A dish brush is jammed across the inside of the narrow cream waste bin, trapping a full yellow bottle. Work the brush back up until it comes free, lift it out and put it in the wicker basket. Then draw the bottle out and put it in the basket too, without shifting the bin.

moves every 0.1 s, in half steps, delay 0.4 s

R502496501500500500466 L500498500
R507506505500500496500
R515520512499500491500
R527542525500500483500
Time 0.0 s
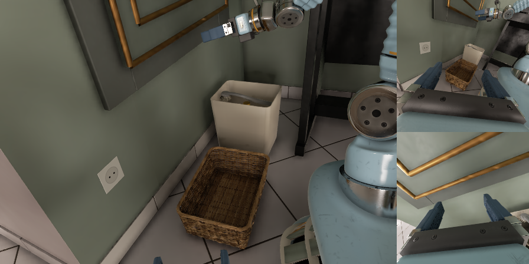C535 R501563462412529538544520587094e600502393 L484605311500512599600494501094e521527239

R541562539499502474500
R550576549498502467500
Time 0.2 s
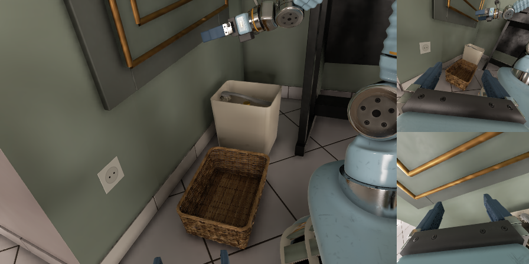C535 R501563462412529538544520588094e600502393 L484605311500512599600494501094e521527239

R557586554499502463500 L503496499
R558588554500502461500
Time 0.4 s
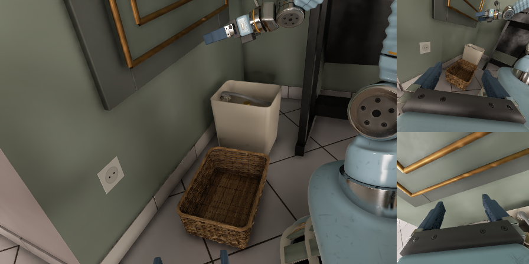C535 R503567464413533538545518588081e600502394 L484605311500512599600494501094e521527239

R559588553498502461500
R559586553498502461500 L500498500
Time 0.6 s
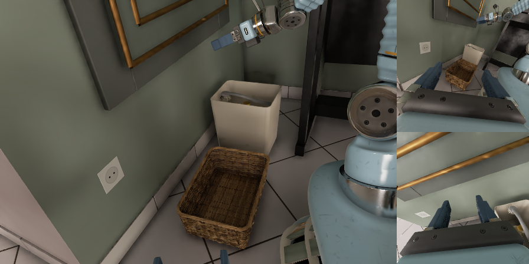C535 R509577470419545538548512587060e597503398 L484605311500513599600494501094e521527239

R559586553500502461500
R560588555500502461500
